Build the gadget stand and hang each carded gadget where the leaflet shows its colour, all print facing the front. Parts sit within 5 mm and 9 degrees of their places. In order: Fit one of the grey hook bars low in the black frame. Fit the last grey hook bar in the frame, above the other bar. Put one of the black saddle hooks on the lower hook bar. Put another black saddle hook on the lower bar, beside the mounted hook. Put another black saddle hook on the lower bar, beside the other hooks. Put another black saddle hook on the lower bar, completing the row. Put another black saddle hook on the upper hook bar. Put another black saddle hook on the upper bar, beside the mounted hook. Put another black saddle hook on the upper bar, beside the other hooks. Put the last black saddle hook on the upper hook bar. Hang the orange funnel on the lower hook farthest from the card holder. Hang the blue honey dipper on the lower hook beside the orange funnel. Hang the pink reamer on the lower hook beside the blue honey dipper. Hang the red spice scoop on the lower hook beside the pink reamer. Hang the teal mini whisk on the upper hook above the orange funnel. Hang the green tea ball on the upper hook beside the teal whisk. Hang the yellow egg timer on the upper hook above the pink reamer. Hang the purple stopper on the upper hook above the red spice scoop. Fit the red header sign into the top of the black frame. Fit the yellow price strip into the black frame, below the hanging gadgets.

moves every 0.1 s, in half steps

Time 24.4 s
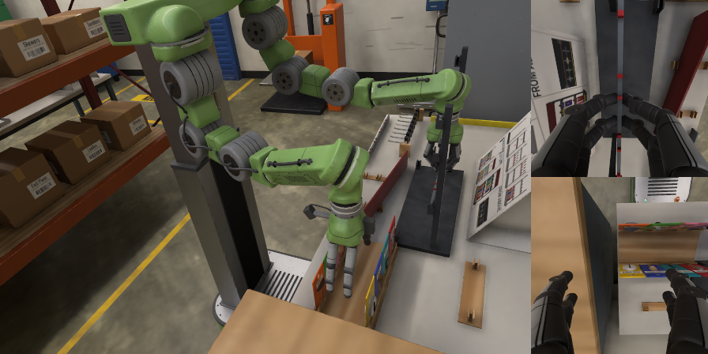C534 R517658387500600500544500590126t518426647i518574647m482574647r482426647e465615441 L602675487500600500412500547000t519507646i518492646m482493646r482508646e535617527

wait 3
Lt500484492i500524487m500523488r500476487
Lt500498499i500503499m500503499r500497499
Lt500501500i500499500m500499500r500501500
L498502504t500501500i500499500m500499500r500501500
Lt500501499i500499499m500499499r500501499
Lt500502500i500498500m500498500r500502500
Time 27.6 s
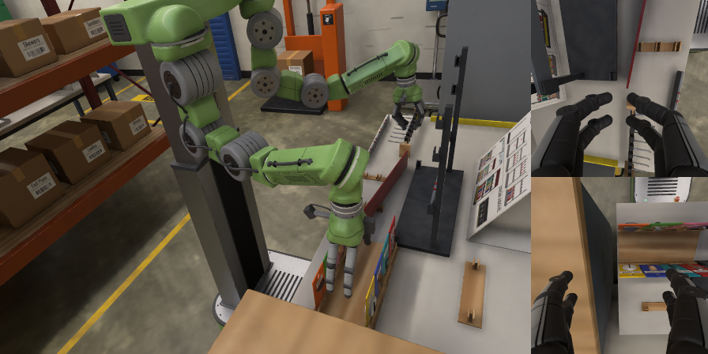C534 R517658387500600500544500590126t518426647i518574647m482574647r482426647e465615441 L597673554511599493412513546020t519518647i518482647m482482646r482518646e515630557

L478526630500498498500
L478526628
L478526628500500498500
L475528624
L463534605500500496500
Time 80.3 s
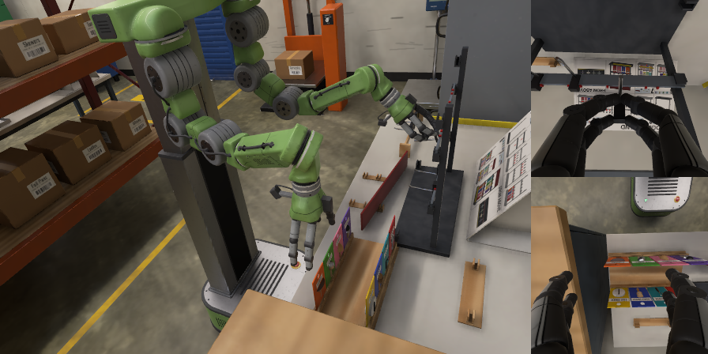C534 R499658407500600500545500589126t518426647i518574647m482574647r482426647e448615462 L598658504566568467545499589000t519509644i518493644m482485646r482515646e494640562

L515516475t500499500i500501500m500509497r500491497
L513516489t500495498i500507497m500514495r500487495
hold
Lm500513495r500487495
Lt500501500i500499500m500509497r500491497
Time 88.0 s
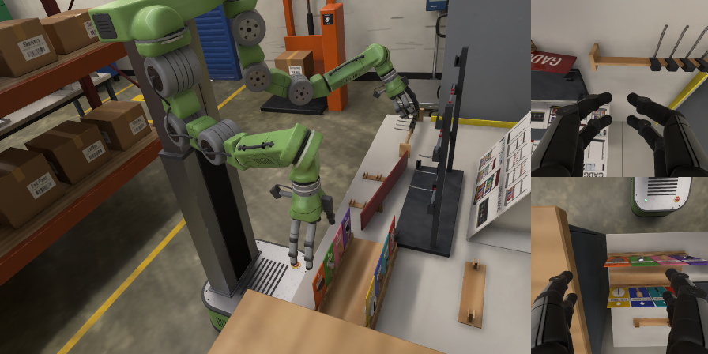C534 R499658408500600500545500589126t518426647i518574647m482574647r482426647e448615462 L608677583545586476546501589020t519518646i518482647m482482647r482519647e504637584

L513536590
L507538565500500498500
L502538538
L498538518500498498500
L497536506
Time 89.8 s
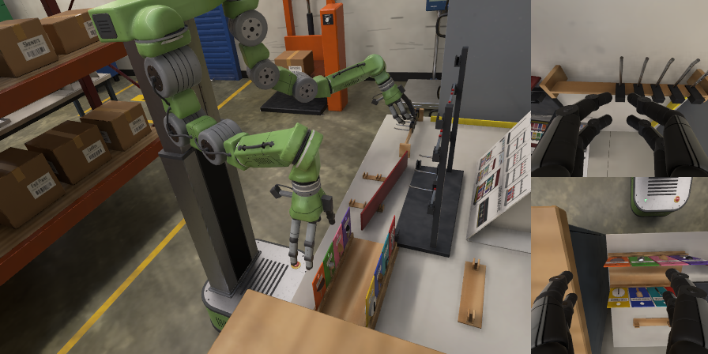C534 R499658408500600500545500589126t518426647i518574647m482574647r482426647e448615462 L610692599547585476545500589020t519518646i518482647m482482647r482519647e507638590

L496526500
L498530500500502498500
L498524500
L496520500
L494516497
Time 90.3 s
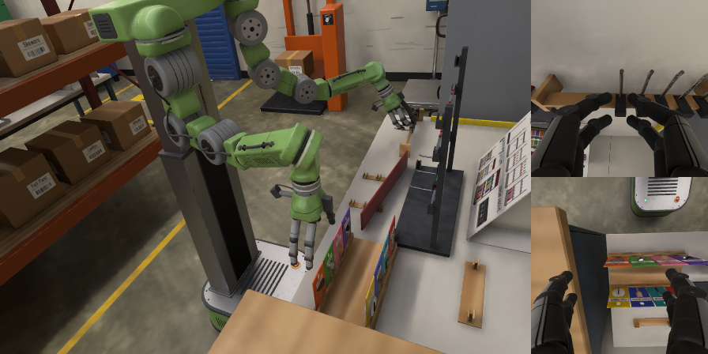C534 R499658408500600500545500589126t518426647i518574647m482574647r482426647e448615462 L610699599547585475546500589020t519518646i518482647m482482647r482519647e507639590

L495512493
L495508493
hold
L496500498
hold
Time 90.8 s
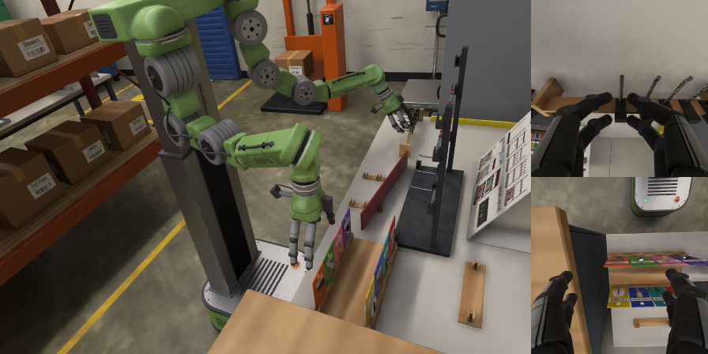C534 R499658408500600500545500589126t518426647i518574647m482574647r482426647e448615462 L609701597547585475546500589020t519518646i518482647m482482647r482519647e506640590

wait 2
Lt500496501i500506500m500506500r500494500
L498500500
Lt500495500i500506500r500494500
L498500500t500498499i500503499m500503499r500496499
Lt500496498i500506497m500508497r500491497
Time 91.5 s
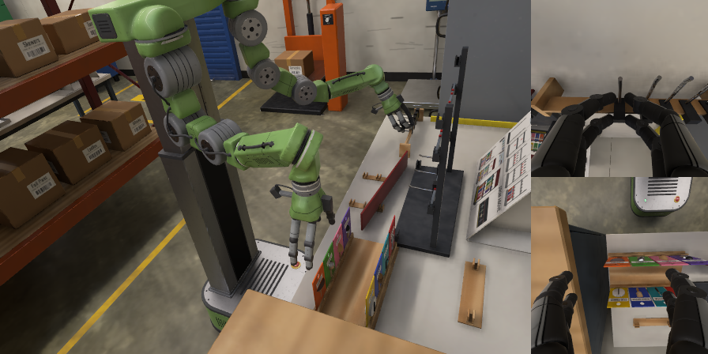C534 R499658408500600500545500589126t518426647i518574647m482574647r482426647e448615462 L609701597547585475546500589009t519513647i518488647m482485647r482516648e506640590

Lt500493497i500510495m500513494r500487494
Lt500493497i500510495m500514494r500486494
Li500507497r500486494
L498496500
L498478502t500504501i500496502m500505498r500495498
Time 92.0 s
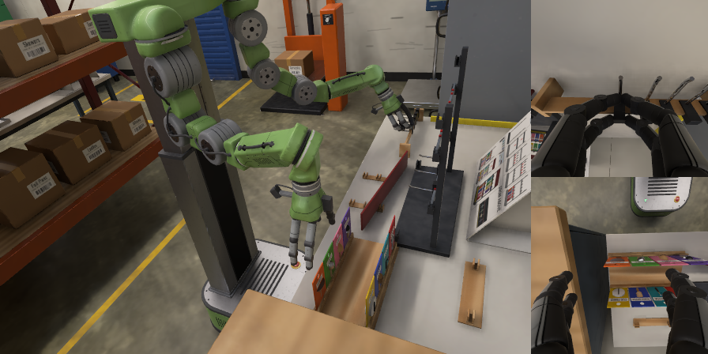C534 R499658408500600500545500589126t518426647i518574647m482574647r482426647e448615462 L609701597547585475546500589000t519508644i518495643m482486647r482515647e506640590

L498456500
L498442498
L497438490498500498500t500498499i500502499m500510496r500490496
L498438466496500496500t500494498i500507496m500514494r500486494
L496438439497500494500
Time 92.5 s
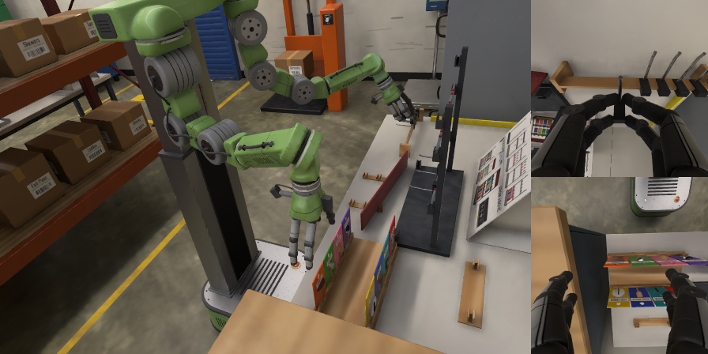C534 R499658408500600500545500589126t518426647i518574647m482574647r482426647e448615462 L609687594549584475546500589000t519509644i518494643m482486646r482515647e504639588

L495436413495500489500t500497499i500505498
L495434397493500489500t500501501i500500501m500509497r500490497
L494438387493500491500t500504501i500496502m500505498r500495498
L492442383495502491500
L490448380497502494500t500499499i500501499m500509496r500490496
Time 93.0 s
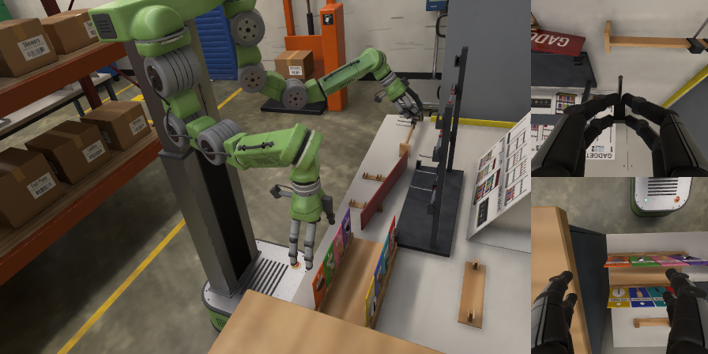C534 R499658408500600500546500589126t518426647i518574647m482574647r482426647e448615462 L608671566556578472545500589002t519511645i518493644m482485646r482515647e498639579

L492452381496500496500t500495498i500506497m500514495r500486495
L493456379495500493500
L494458381495502491500r500486495
L498464389493502489500t500501500i500500501m500509497r500490496
L500474400491500487500t500504502i500496502m500504499r500495498
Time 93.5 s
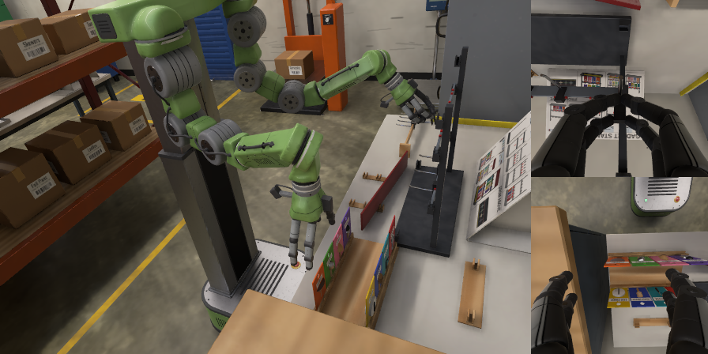C534 R499658408500600500545500589126t518426647i518574647m482574647r482426647e448615462 L607659534561573469545500589000t519508644i518495643m482486646r482515646e497638570

L504490422493500487500i500496502
L510500445495500489500t500499500i500501500m500509497r500490497
L514512465t500495498i500507497m500514495r500486495
L516516482
L509512493
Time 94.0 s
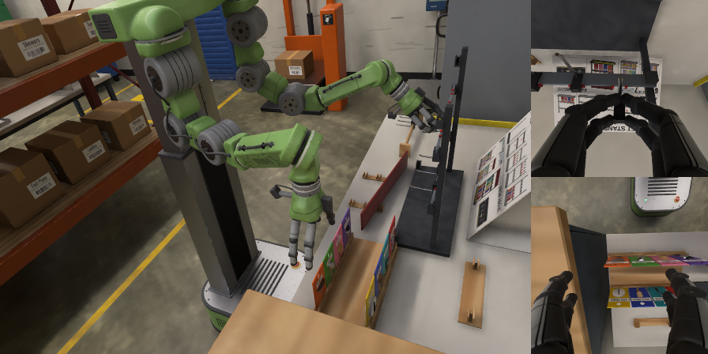C534 R499658407500600500545500589126t518426647i518574647m482574647r482426647e448615462 L610660519566568467545500589000t519508644i518495643m482486647r482515646e499638566

L502502500t500501500i500499500m500509497r500490497
Lt500503501i500495501m500505498r500495498
hold
Lt500499499i500501499m500510496r500490496
Lt500495498i500507497m500514494r500486494
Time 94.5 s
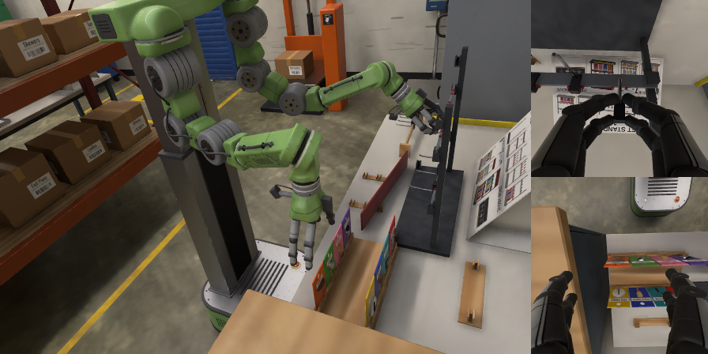C534 R499658408500600500546500589126t518426647i518574647m482574647r482426647e448615462 L610660519566567467545500589003t519511645i518492644m482485647r482515647e499638566

hold
hold
Lt500501501i500500501m500509497r500490497
Lt500504502i500495503m500505499r500495499
Li500496502
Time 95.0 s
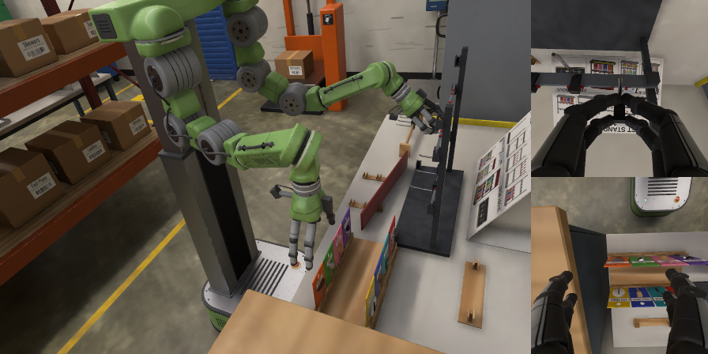C534 R499658407500600500545500589126t518426647i518574647m482574647r482426647e448615462 L610661519566567467545500589000t519509645i518494644m482485646r482515647e499638566

Lt500499499i500501499m500510496r500490496
Lt500495497i500507496m500514494r500486494
hold
Lt500497499i500505498
Lt500500501i500500501m500509497r500490497
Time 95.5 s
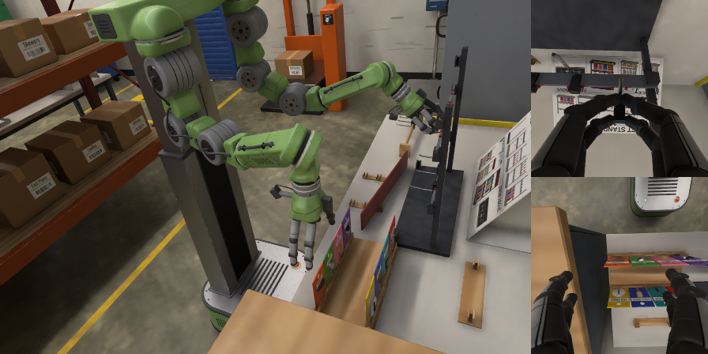C534 R499658407500600500545500589126t518426647i518574647m482574647r482426647e448615462 L610661519566567467545500589000t519508644i518495643m482486646r482515646e499638566

Lt500504502i500495503m500505499r500495499
Li500496502
Lt500499499i500501499m500510496r500490496
Lt500495498i500507496m500514494r500486494
L498502502
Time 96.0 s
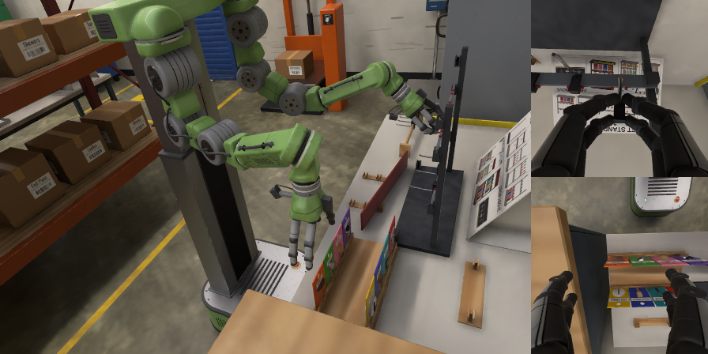C534 R499658407500600500545500589126t518426647i518574647m482574647r482426647e448615462 L610661519566567467545500589000t519509644i518494643m482486646r482515647e499638566

L498506504498500498500
L498510504t500502500i500498501m500507497r500492497
L498510502t500504501i500495502m500505498r500495498
L498510502
L496510502498502498500t500499500i500501500m500509497r500491497
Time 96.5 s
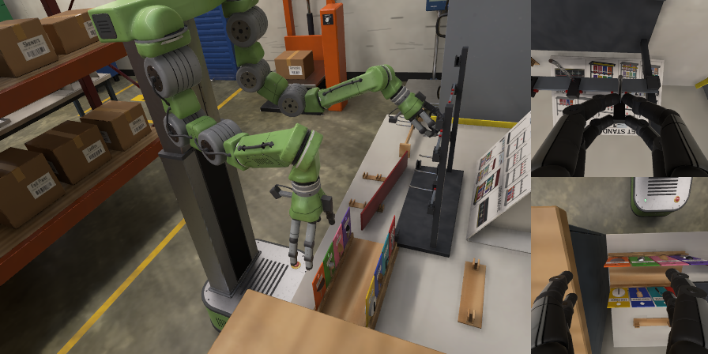C534 R499658408500600500545500589126t518426647i518574647m482574647r482426647e448615462 L610663519566567466545500589004t519511645i518492644m482485646r482515646e498640566

L496510502t500495498i500507497m500514495r500486495
L498508502
L498508502
L498510502t500499500i500502500m500511496r500488496
L498512502t500503502i500495502m500505499r500495499
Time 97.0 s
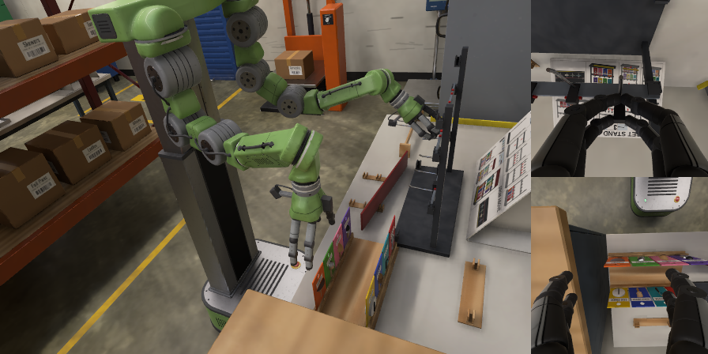C534 R499658408500600500545500589126t518426647i518574647m482574647r482426647e448615462 L610666520567566465546501589000t519508644i518495643m482486646r482515646e497641567

L498510500
L502504498502500502500t500501500i500498500m500507497r500492497
L506502497503500508500t500497498i500505498m500512495r500487495
L508500497508500519500t500495498i500508497m500514494r500486494
L508500497513500528500
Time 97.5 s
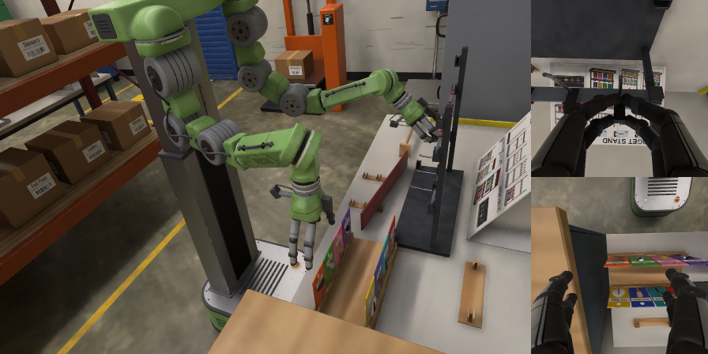C534 R499658408500600500545500589126t518426647i518574647m482574647r482426647e448615462 L611669519562571467546501589000t519509644i518495643m482486646r482515647e501638565

L506500497515500528500i500504498
L504504498513500526500t500503501i500496501m500505498r500495498
L502506500510500519500t500504501i500495501
L502508500505500511500t500503501i500496501r500494498
L500506502t500498499i500503499m500511496r500489496
